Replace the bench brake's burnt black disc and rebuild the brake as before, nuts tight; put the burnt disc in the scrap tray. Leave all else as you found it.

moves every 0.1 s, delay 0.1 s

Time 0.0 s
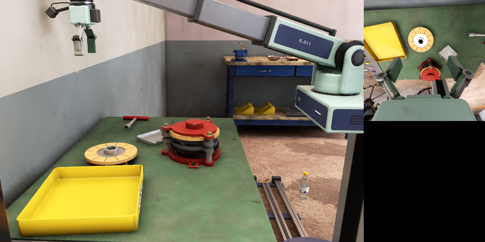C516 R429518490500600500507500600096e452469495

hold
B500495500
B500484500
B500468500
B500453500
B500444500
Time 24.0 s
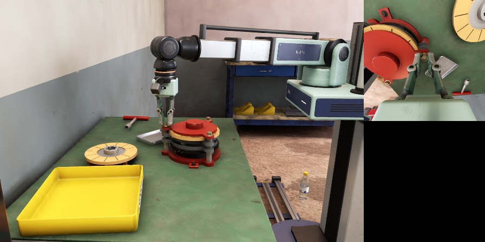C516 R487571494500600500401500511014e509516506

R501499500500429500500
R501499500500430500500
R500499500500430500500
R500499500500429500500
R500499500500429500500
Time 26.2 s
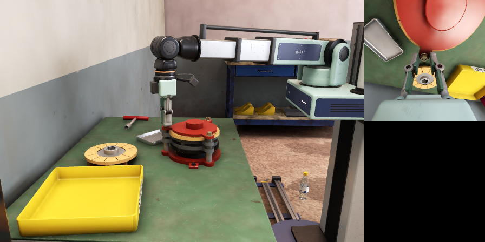C516 R487571494500600500530500405024e509515506

R499496499500541500500
R499497499500560500500
R500498499500568500500
R500500500500570500500
R500500500500570500500
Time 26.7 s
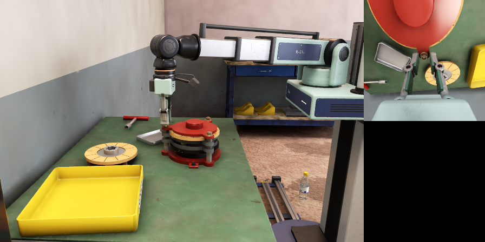C516 R487570494500600500472500404024e509515505

R500500500500571500500
R500501500500571500500
R500501500500571500500
R500501500500570500500
R500500500500570500500
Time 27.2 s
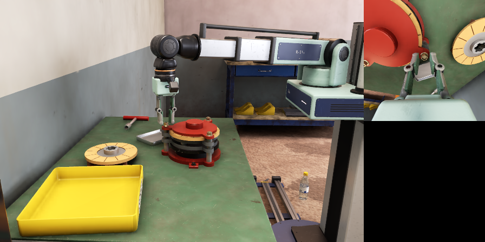C516 R487570494500600500403500476024e509515506

R500500500500570500500
R500500500500571500500
R500500500500571500500
R500501500500571499500
R500501500500571499500
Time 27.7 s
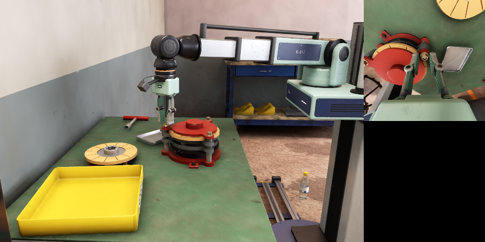C516 R487570494500600500430500571024e509515506

R500501500500571500500
R500500500500570500500
R500500500500570500500
R500500500500570500500
R500500500500571500500
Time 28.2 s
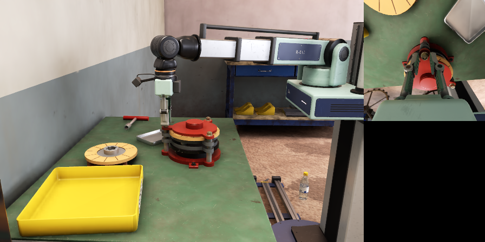C516 R487570494500600500526500597024e509515506

R501500500500571500500
R500501500500571500500
R500501500500570500500
R500501500500570500500
R500500500500571500500
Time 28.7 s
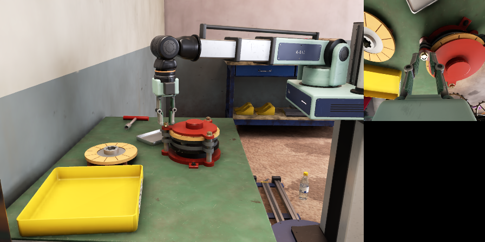C516 R487571494500600500597500526024e509515505

R500500500500571500500
R500500500500570500500
R500500500500556500500
R500500500500538500500
R500500500500520500500
